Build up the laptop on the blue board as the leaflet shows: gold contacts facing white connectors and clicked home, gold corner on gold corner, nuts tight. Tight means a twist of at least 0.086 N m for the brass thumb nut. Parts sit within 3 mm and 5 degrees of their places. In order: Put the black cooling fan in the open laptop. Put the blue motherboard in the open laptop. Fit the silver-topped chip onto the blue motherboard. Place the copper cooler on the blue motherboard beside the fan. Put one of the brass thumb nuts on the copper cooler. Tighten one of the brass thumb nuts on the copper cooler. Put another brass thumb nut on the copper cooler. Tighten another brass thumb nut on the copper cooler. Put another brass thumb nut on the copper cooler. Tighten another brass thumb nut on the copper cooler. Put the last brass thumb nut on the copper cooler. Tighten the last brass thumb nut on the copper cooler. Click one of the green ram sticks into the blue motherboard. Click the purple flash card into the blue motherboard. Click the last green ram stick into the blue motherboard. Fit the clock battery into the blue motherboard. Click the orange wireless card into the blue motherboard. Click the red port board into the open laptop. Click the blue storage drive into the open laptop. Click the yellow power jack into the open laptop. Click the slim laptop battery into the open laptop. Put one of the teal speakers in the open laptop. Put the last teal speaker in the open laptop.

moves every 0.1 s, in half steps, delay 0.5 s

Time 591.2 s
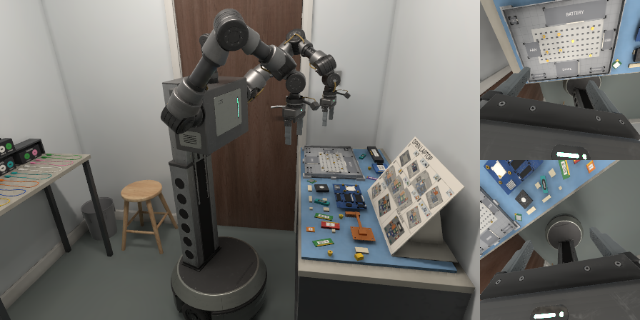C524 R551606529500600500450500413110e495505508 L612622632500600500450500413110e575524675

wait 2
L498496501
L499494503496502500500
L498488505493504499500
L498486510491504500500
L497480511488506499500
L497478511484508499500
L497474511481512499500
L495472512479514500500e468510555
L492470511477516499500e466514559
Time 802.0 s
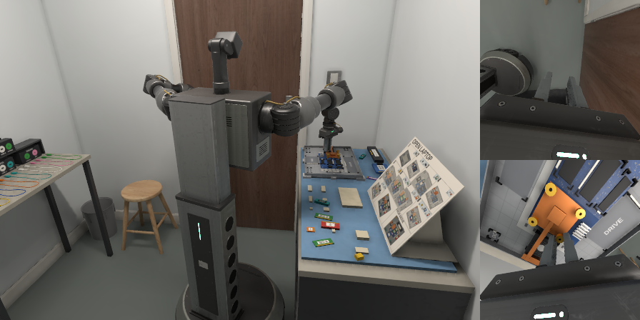C524 R617667644500600500416500445015e608576586 L422663706501600500543499590031e382571665

R499500498500616500500e500502500
R499500498500616500500e496498502
R499500498500616500500e496498502
R499500498500616500500e503498501
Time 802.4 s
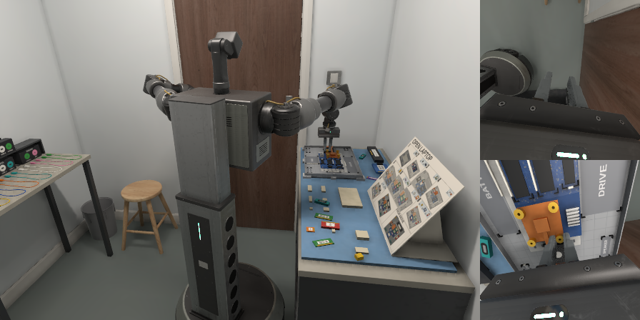C524 R617667644500600500403500522015e609579586 L422663706501600500543499590031e382571665

R499500498501616502500e499498498
R499500498501616502500e502498499
R499500498500616500500e498504501
R499500498500616500500e500498500
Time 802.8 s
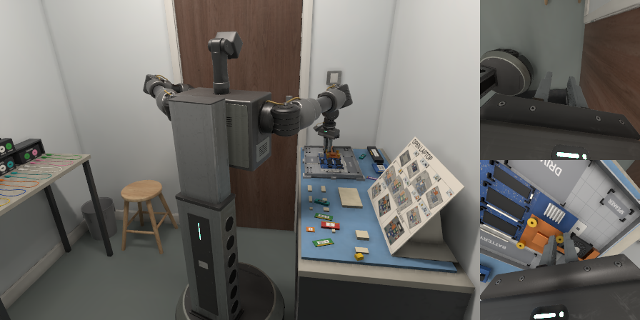C524 R617667644501600500457500590015e609579586 L422663706501600500543499590031e382571665

R499500498500616500500
R500500500500618500500e501500502
R500500500500616500500e499496503
R500500500500618500500e499496503
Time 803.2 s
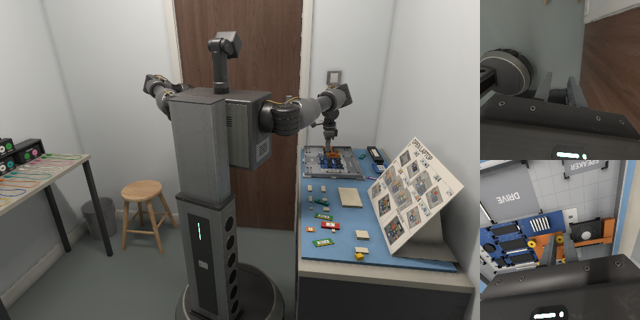C524 R617667643500600500534500594015e609579586 L422663706501600500543499590031e382571665

R500500500500616500500e503500501
R500500500500616500500e498500501
R500500500501616502500e504498498
R500500500501618502500e501504497
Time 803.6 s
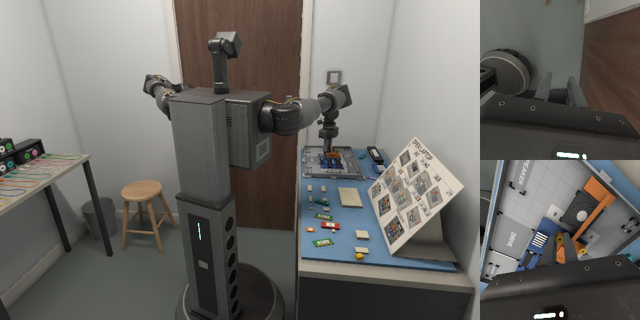C524 R617667643500600500591500541015e608579586 L422663706501600500543499590031e382571665

R500500500500610500500
R502500499500572500500
R502500499500532500500
hold
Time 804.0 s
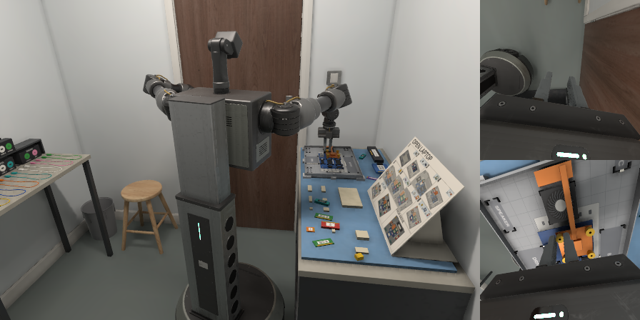C524 R617667643500600499596500473015e608579586 L422663706501600500543499590031e382571665

hold
hold
R502500499500454500510
R502500499500410500507e501478502
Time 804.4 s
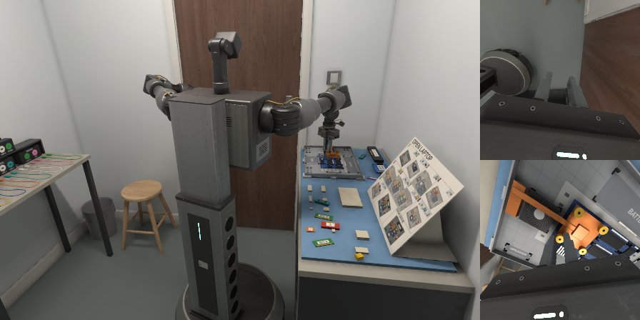C524 R617667643500600500554500416015e609581586 L422663706501600500543499590031e382571665

R502500499502384499500
R498500501500382500500
R498500501500384500500
R498500501500384500500
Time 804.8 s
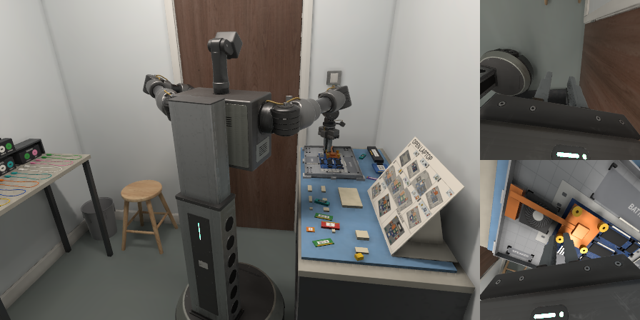C524 R617667643499600500554500416015e608580586 L422663706501600500543499590031e382571665

R500500500500384500500
R499500498500384500500e496494502
R502498499500384500500e500500500
R502498499500384500500
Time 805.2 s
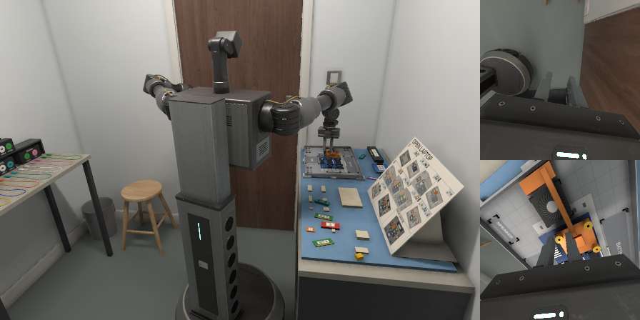C524 R617667643500600500597500477022e608576587 L423663706501600500543499590031e382571665

R501500502502382499500e503496496
R500500500500384500500e504500495
R499500498500384500500e502506499
R500498500500384500500
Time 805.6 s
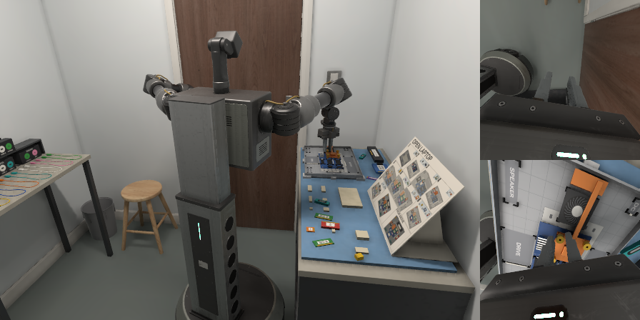C524 R617667643500600500584500554022e607574587 L422663706501600500543499590031e382571665

R500502500500382500500e502500499
R500500500500382500500e500502500
R500500500500384500500e502506499
R502498499500384500500e504498495
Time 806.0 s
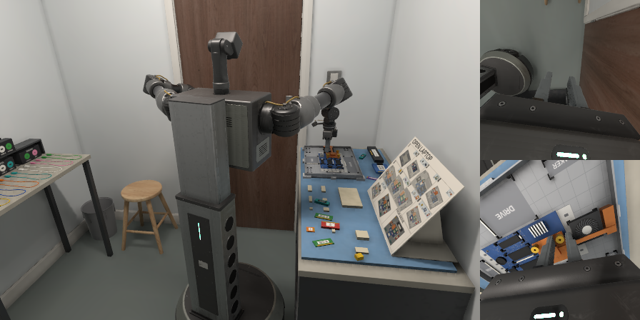C524 R617667643500600500530500596022e607574587 L422663706501600500543499590031e382571665

R501500497500384500500e504498495
R499500498500384500500e500498500
R498500501500382500500e500498500
R498500501500384500500e500500500
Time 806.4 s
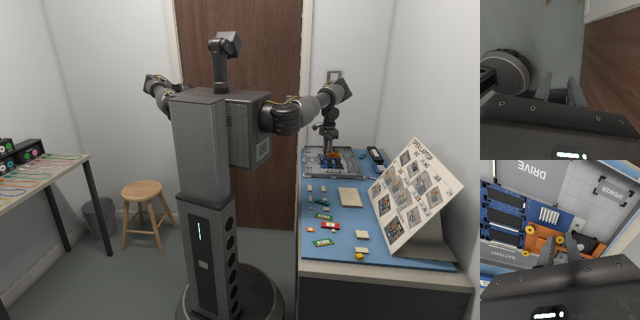C524 R617667643500600500443500582022e607574587 L422663706501600500543499590031e382571665

R500500500500384500500e500500500
R500498500500384500500e500498500
R502500499500384500500e500500500
R500500500500382500500e500502500
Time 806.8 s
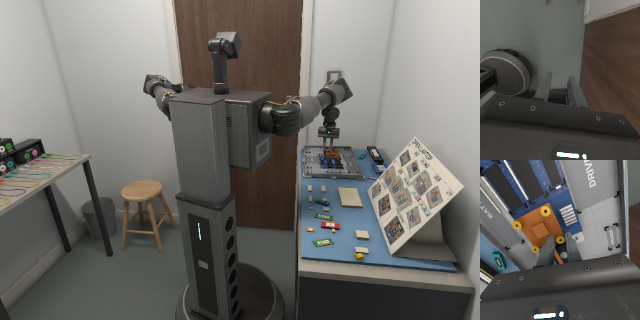C524 R617667643500600500401500517022e607573587 L422663706501600500543499590031e382571665

R500500500500382500500
R500500500500392500500
R500500500500428500500
hold
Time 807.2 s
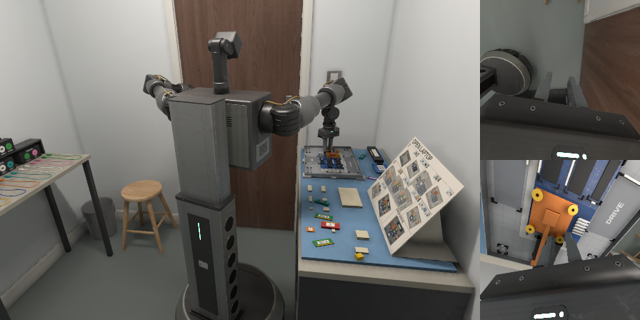C524 R617667643500600500419500441022e607573587 L422663706501600500543499590031e382571665

hold
hold
R500500500500544500490
R499500498500588500500
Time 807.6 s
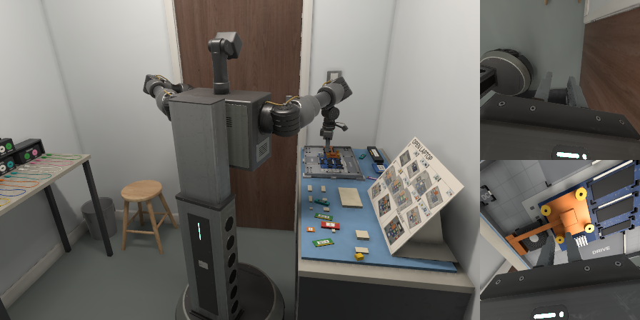C524 R617667643500600500482500402022e606571587 L422663706501600500543499590031e382571665

R500500500500614500500
R502500499500618500495
R502500499500616500500
R502500499500616500495
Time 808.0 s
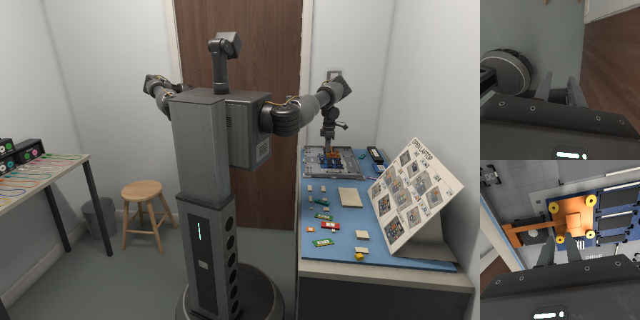C524 R617667644500600500487500401022e607572587 L422663706501600500543499590031e382571665

R502500499500618500500
R499500498500616500500e504510498
R499500498502616499500e504498495
R499500498500616500500
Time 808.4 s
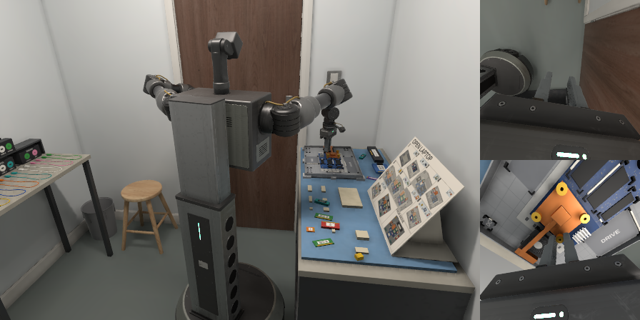C524 R617667644500600500429500430015e608575586 L422663706501600500543499590031e382571665

R499500498500618500500e500498500
R499500498500618500500
R499500498500616500500e500498500
R499500498500616500500e496496502
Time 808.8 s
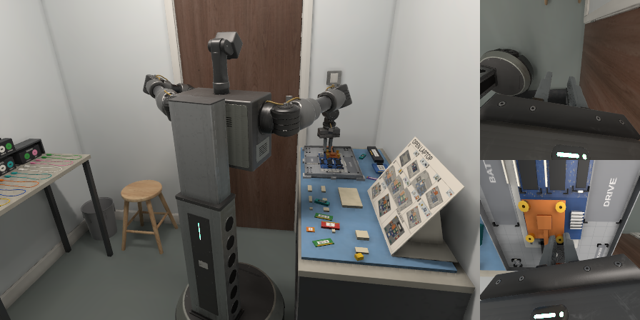C524 R617667644500600500401500512015e609579586 L422663706501600500543499590031e382571665

R499500498500616500500
R499500498500616500500e498504501
R499500498501616502500e497496499
R499500498501616502500
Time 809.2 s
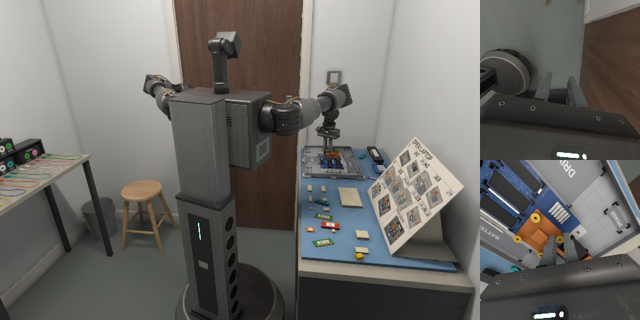C524 R617667644501600500440500580015e609579586 L422663706501600500543499590031e382571665

R499500498500616500500e498502501
R499500498500614500500e500498500
R500500500500588500500
R500500500500558500500
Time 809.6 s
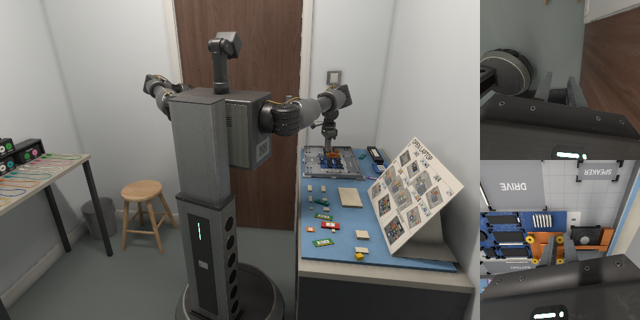C524 R617667644501600500515500599015e609579586 L422663706501600500543499590031e382570665

R500500500500542500500e501500502
R500500500500538500500
R500500500500538500500
R500500500500544500500e504498500
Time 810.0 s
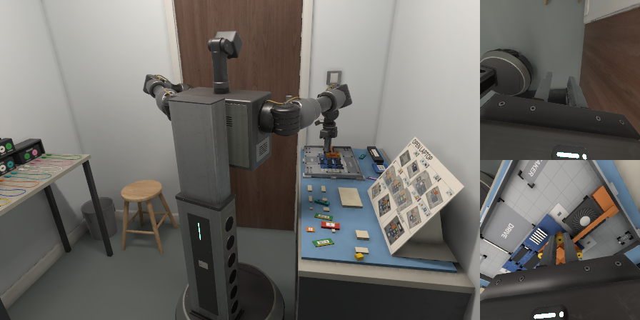C524 R617667643501600500580500560015e608579586 L422663706501600500543499590031e382571665

R500500500501568502500e504494498
R500500500500596500500e501496502
R500500500500612500500e498500501
R500500500500614500500e498498501
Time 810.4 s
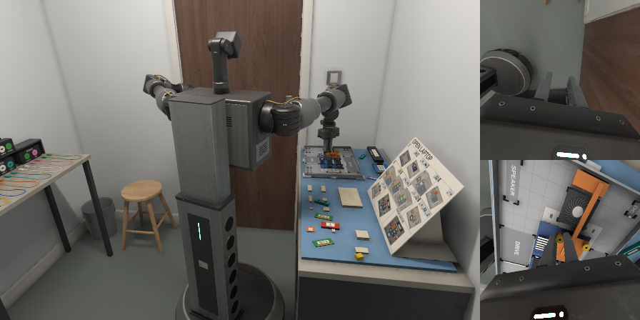C524 R617667643500600500594500533015e608580586 L422663706501600500543499590031e382571665

R500500500500616500500
R500500500500610500500
R502500499500574500500
hold
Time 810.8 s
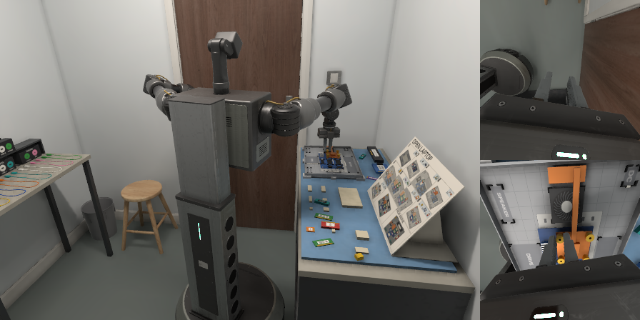C524 R617667643500600500598500482015e608579586 L422663706501600500543499590031e382571665

hold
hold
hold
R500500500500456500510
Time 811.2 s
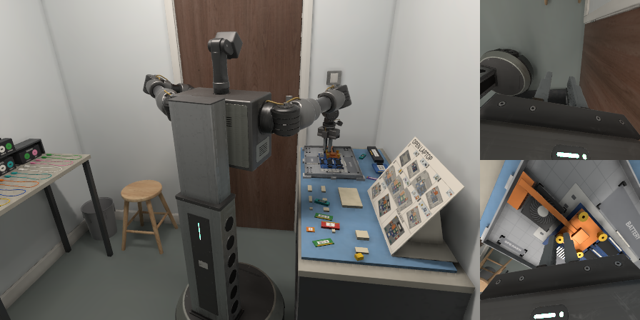C524 R617667643500600499565500424015e608581586 L422663706501600500543499590031e382571665

R500500500500412500507
R500500500500386500500e503474501
R500500500500384500500
R499500498500384500500
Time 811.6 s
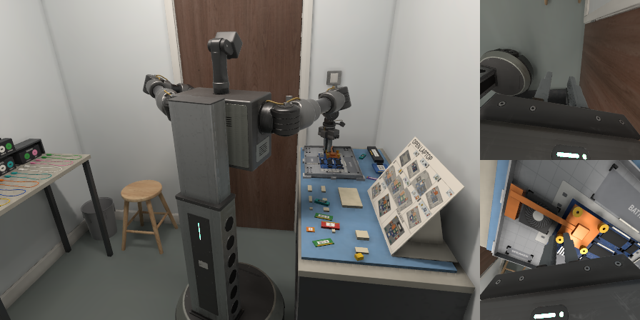C524 R617667644500600499554500416015e608581586 L422663706501600500543499590031e382571665

R499500498500384500500
R500498500500384500500
R500498500500386500500
R500500500500384500500e496492502
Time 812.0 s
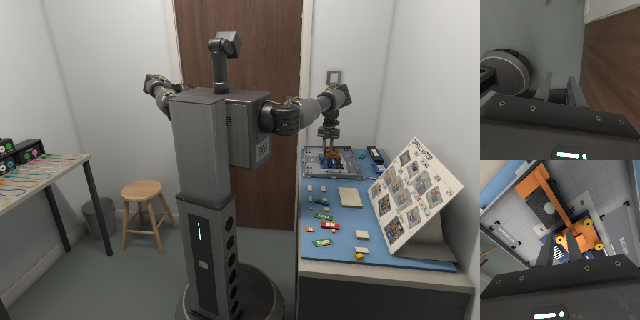C524 R617667643500600500595500469022e608577586 L423663706501600500543499590031e382571665

R500500500500384500500e500504500
R500500500500384500500e502508499
R502500499500384500500
R502500499500384500500e500500500
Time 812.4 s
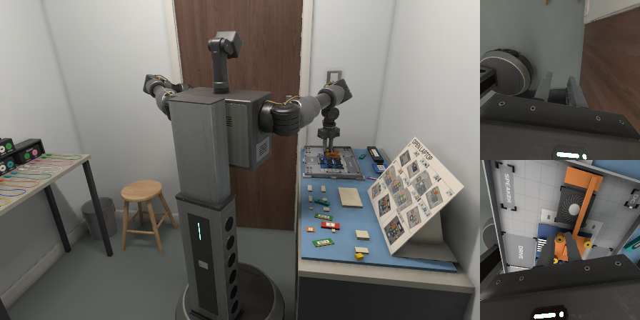C524 R617667643500600500589500546022e607574587 L422663706501600500543499590031e382571665

R500498500500384500500
R500500500500384500500e500500500
R500498500500384500500e504498495
R499500498500384500500e504502495
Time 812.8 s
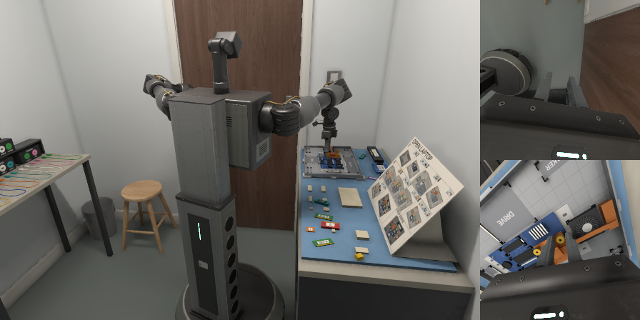C524 R617667643500600500530500595022e607574587 L422663706501600500543499590031e382571665

R500500500500384500500e504500495
R500500500500384500500e502502499
R500500500500384500500e502502499
R500500500500384500500e502502499
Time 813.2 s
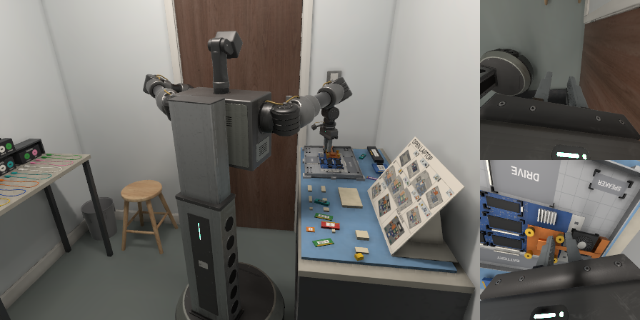C524 R617667644500600500462500592022e607573587 L422663706501600500543499590031e382571665

R500500500500384500500
R500500500500384500500e498496501
R500498500500382500500e500500500
R499500498500384500500e502506499
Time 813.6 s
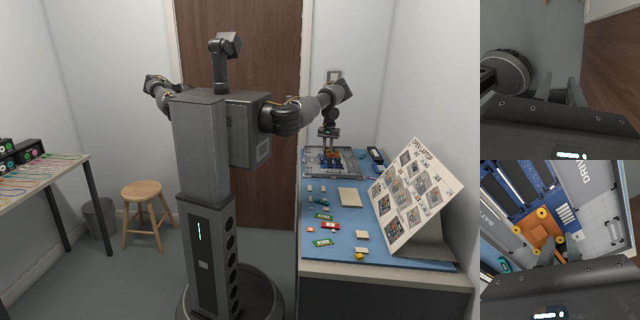C524 R617667643500600500404500528022e608574586 L422663706501600500543499590031e382571665

R500500500500384500500
R500502500500384500500
R500500500500390500500
R499498498500428500500
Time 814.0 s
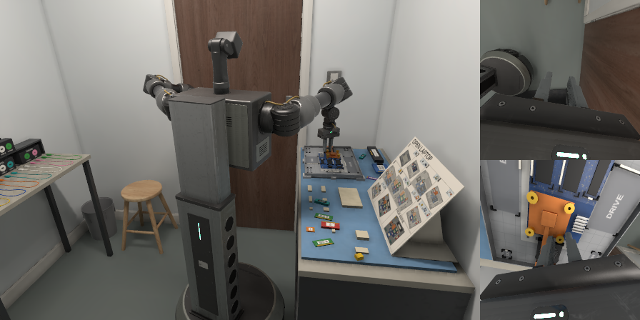C524 R617667644500600500409500460022e607573587 L422663706501600500543499590031e382571665

R500498500500470500500
hold
hold
hold
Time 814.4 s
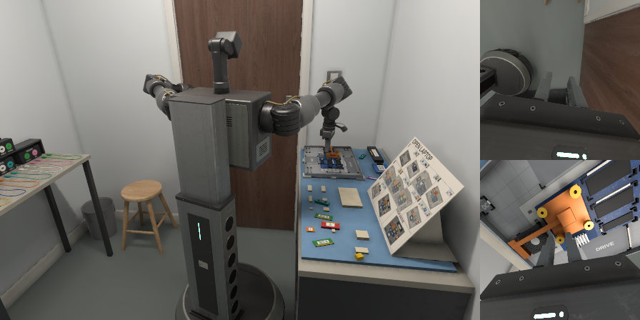C524 R617668643500600500473500404022e606571587 L422663706501600500543499590031e382571665

R500500500500544500490
R500500500500588500500
R501500497500614500500
R502500499500616500500
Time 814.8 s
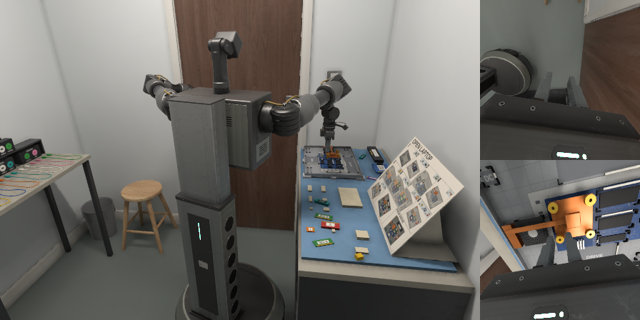C524 R617667643500600500486500401022e606570587 L422663706501600500543499590031e382571665

R502500499500616500500
R502500499500616500496
R502500499500616500500
R499500498500616500500
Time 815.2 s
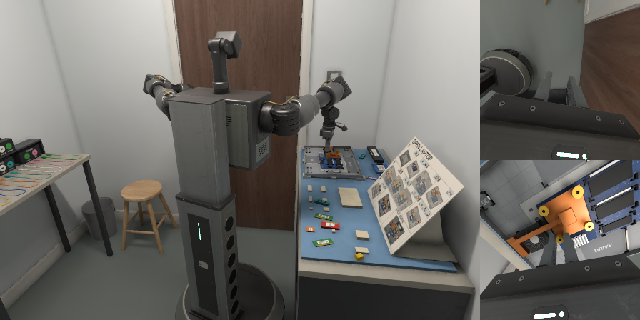C524 R617667644500600500443500418014e607573587 L422663706501600500543499590031e382571665

R499500498500616500500e505510497
R499500498500616500500e502500499
R499500498500616500500e500498500
R499500498500616500500e500498500
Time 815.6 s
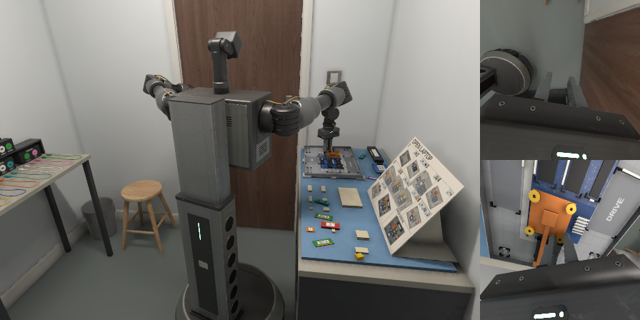C524 R617667644500600500401500483014e608578586 L422663706501600500543499590031e382571665

R499500498500616500500
R499500498500610500500e498498501
R499500498500586500500
R499500498500558500500
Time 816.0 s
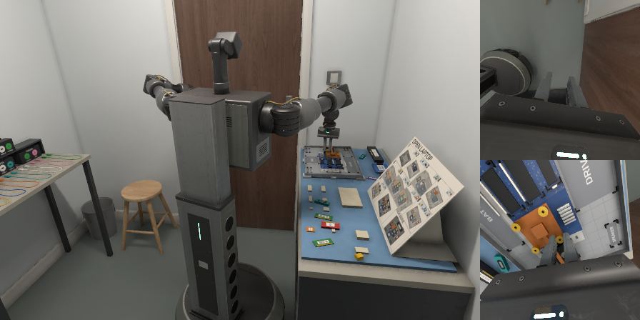C524 R617667644500600500413500550014e609579586 L422663706501600500543499590031e382571665

R499500498500542500500
R499500498500538500500e498496501
R499500498500538500500
R499500498500542500500e498494501
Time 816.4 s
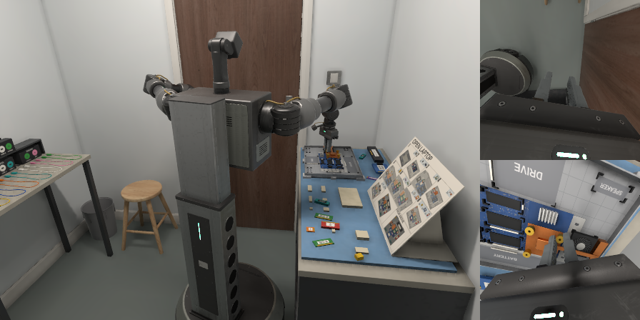C524 R617667644501600500478500598014e609579586 L422663706501600500543499590031e382571665

R499500498501568502500
R499500498501594502500e498500501
R499500498501610502500e497498504 Le502498499
R499500498500614500500e496496502
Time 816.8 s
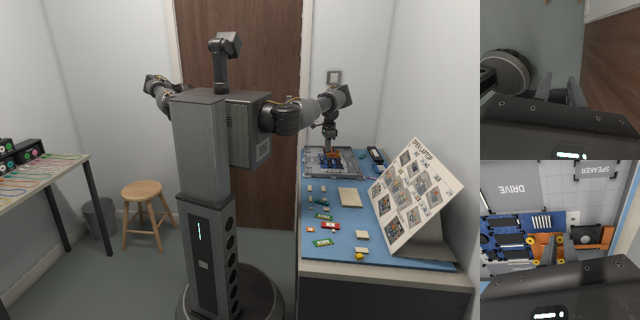C524 R617667644501600500506500600014e609579586 L422663706501600500543499590031e382571665

R500500500500616500500e498502501
R500500500498616501500e497500504
R500500500500616500500e499500503
R500500500500610500500e501502502
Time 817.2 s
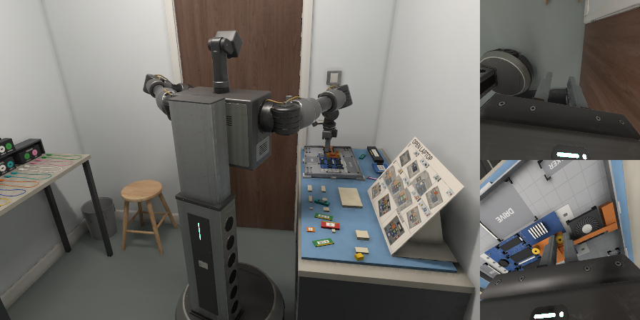C524 R617667643500600500560500580014e609579586 L423663706501600500543499590031e382570665

R500500500500586500500
R500500500501558502500e497496499
R500500500501542502500
R500500500500538500500
